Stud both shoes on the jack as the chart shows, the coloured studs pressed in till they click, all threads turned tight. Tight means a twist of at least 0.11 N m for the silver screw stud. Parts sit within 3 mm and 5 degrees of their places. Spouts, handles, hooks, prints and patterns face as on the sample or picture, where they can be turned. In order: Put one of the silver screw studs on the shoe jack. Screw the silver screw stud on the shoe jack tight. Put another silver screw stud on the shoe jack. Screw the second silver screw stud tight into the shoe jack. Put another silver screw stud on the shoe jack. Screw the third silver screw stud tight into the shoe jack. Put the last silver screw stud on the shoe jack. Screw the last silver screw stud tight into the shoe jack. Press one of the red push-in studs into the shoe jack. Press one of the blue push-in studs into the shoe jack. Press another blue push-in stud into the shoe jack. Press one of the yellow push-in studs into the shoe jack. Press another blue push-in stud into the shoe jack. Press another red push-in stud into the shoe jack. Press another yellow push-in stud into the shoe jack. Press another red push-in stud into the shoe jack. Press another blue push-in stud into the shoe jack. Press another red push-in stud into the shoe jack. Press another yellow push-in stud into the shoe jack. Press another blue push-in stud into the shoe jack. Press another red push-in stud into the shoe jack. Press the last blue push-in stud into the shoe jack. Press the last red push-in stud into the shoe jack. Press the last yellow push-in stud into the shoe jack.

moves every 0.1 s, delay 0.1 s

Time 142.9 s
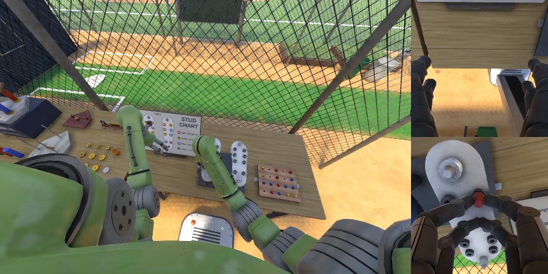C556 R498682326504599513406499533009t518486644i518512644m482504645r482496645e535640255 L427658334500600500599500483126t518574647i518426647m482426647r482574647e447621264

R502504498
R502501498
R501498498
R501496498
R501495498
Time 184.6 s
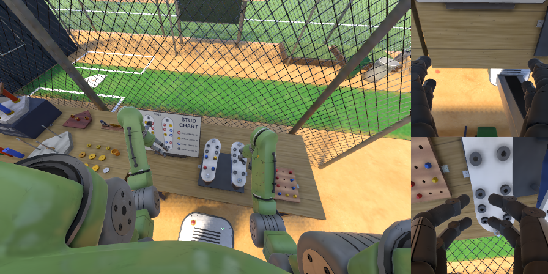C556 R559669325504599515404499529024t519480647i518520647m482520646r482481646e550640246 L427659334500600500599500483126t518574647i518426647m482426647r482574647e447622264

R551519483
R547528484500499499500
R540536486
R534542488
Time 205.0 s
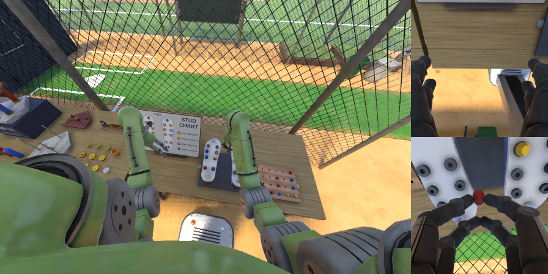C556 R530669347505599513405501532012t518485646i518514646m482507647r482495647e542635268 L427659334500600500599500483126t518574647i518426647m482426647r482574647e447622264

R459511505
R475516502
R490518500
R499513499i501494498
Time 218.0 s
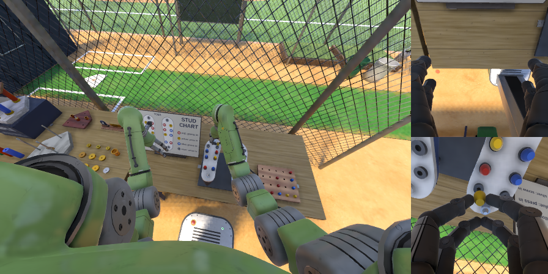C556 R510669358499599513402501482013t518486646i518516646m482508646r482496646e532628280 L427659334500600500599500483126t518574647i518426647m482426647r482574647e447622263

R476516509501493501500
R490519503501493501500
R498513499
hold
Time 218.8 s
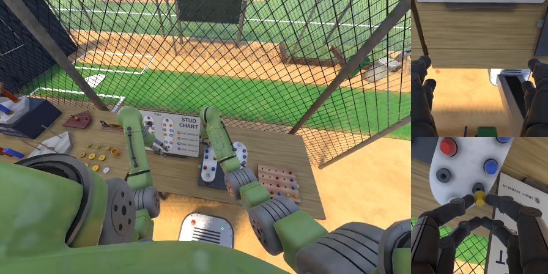C556 R500676361497599513404500473013t518486646i518516646m482508646r482496646e529627282 L427659334500600500599500483126t518574647i518426647m482426647r482574647e447622264

R502499499
hold
hold
hold
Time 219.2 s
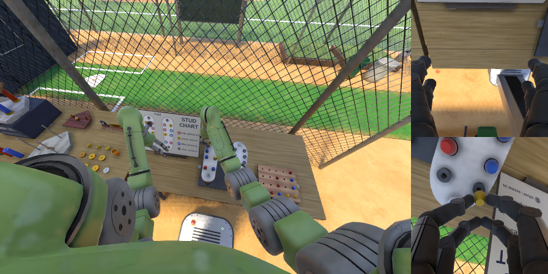C556 R500676361497599513404500473013t518486646i518516646m482508646r482496646e530627282 L427659333500600500599500483126t518574647i518426647m482426647r482574647e447622263

R501503499
R502507499
R502508498
R501507498
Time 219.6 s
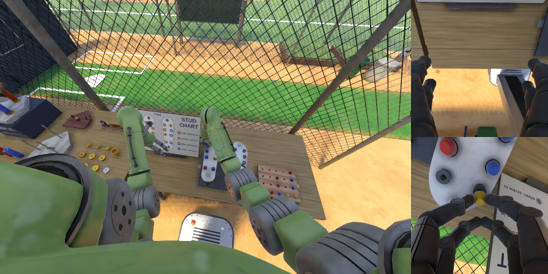C556 R501678361497599513404500473013t518486646i518516646m482508646r482496646e530628282 L427659334500600500599500483126t518574647i518426647m482426647r482574647e447622263

R501506499
R501505499
hold
hold
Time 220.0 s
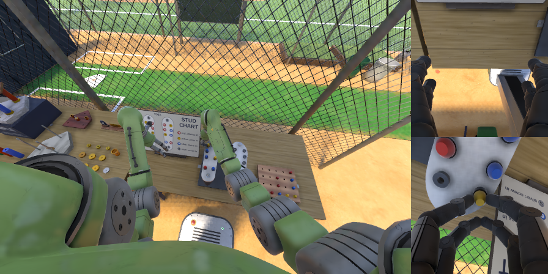C556 R501681361497599513404500473013t518486646i518516646m482508646r482496646e530628281 L427659334500600500599500483126t518574647i518426647m482426647r482574647e447622263

hold
hold
R501502499t500508497i500488496m500488495r500512494
R501505499t500523488i500467482m500468480r500532479
R501507498t500537474i500450461m500452457r500547455
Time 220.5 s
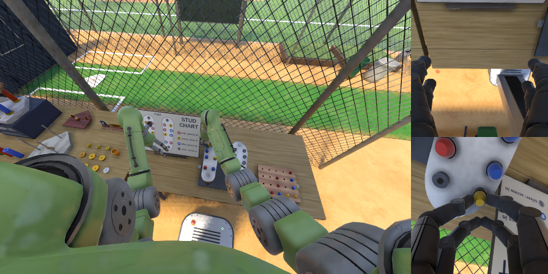C556 R501682362496599513404500473011t518487646i518515646m482507646r482497646e530628281 L427659334500600500599500483126t518574647i518426647m482426647r482574647e447622264

R501509498t500544464i500445445m500447441r500552438
R501511498t500543465i500445446
R501512498i500445447
R501513498t500541467i500445448
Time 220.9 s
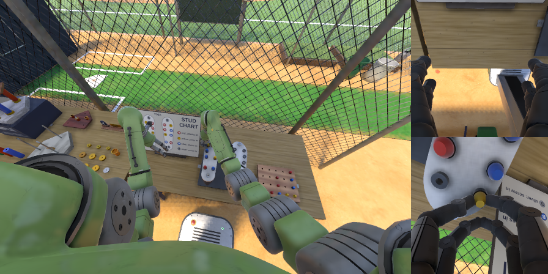C556 R501683363496599514404500473009t518488644i518514644m482506645r482497645e530628283 L427659334500600500599500483126t518574647i518426647m482426647r482574647e447622265

R501512498r500551440
R501508498
R501503498
R501499498
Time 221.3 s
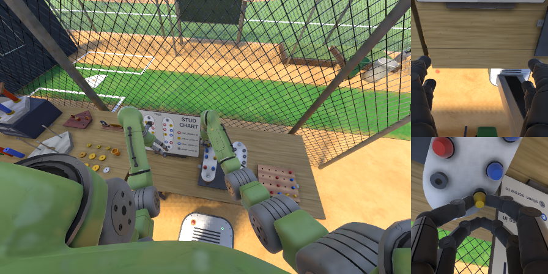C556 R501683363497599513404500473009t518488643i518514644m482506645r482497645e530628283 L427659334500600500599500483126t518574647i518426647m482426647r482574647e447622265

R501496498
hold
hold
R501498498
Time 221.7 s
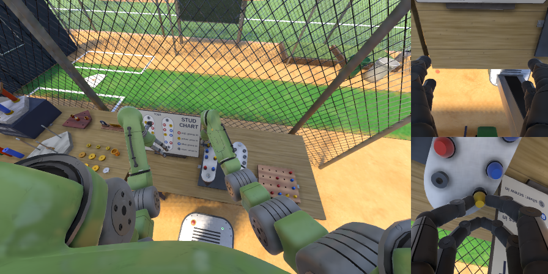C556 R501682361497599513404500473009t518488643i518514644m482506645r482497645e530628281 L427659333500600500599500483126t518574647i518426647m482426647r482574647e447622263

hold
hold
R501503499
R501506499
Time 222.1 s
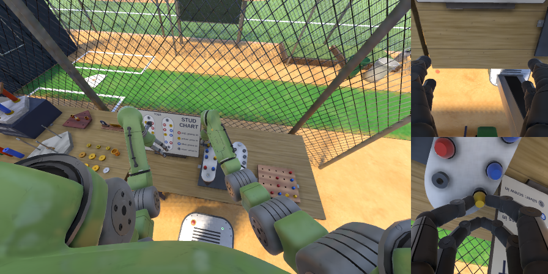C556 R501682361497599513404500473009t518488643i518514644m482506645r482497645e530629281 L427659334500600500599500483126t518574647i518426647m482426647r482574647e447622263

R501507499
R501509498
R501512498
R501515498
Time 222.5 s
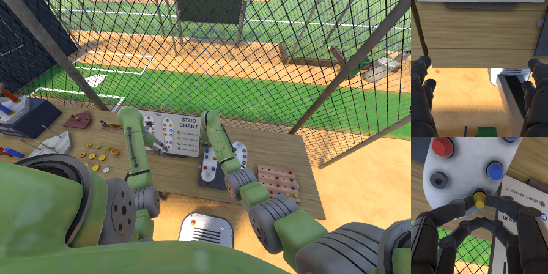C556 R500683363496599514404500473009t518488643i518514643m482506645r482497645e530628283 L427659334500600500599500483126t518574647i518426647m482426647r482574647e447622265

hold
hold
R502516498i500446451
R502518498
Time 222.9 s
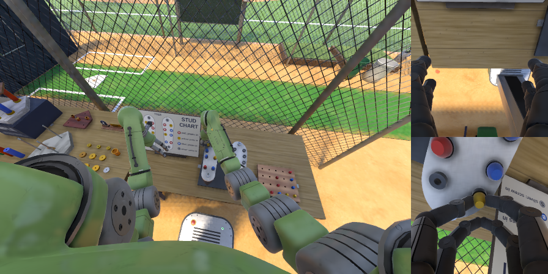C556 R500683363496599513404500473009t518488643i518513643m482506645r482497645e530628284 L427659334500600500599500483126t518574647i518426647m482426647r482574647e447622265

hold
R502517498
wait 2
R502513498
R502509498
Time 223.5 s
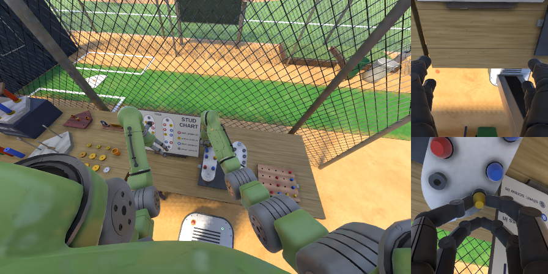C556 R500683363496599513404500473009t518488643i518513643m482506645r482497645e530628284 L427659334500600500599500483126t518574647i518426647m482426647r482574647e447622265

R502505498
R502502498
R502498498
R502495498
